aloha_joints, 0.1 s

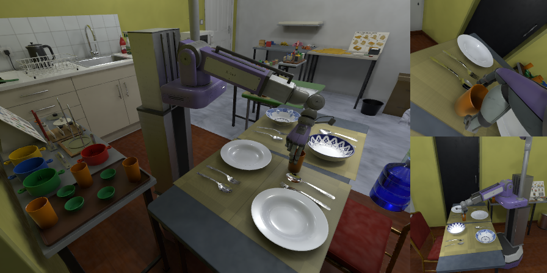R joints -3 73 86 -35 -86 113, 581 -81 70, 0 0 -100, -23 -97 0, 74, tips 15 3 122, 24 93 122, 6 93 123, -8 31 79, -18 32 70. Torso joints 693. Base. Camera 564 -867 609, -41 74 -53, 89 46 -3
[-0.056, 1.280, 0.086, -0.616, -1.507, 1.973, 0.80, 0.015, 0.003, 0.122, 0.024, 0.093, 0.122, 0.006, 0.093, 0.123, -0.008, 0.031, 0.079, -0.018, 0.032, 0.070, 0.693, 0.000, 0.000, 0.000]

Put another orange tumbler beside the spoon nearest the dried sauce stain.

[-0.055, 1.297, 0.082, -0.616, -1.520, 1.962, 0.80, 0.014, 0.003, 0.122, 0.024, 0.092, 0.122, 0.006, 0.092, 0.122, -0.008, 0.031, 0.078, -0.017, 0.033, 0.070, 0.693, 0.000, 0.000, 0.000]
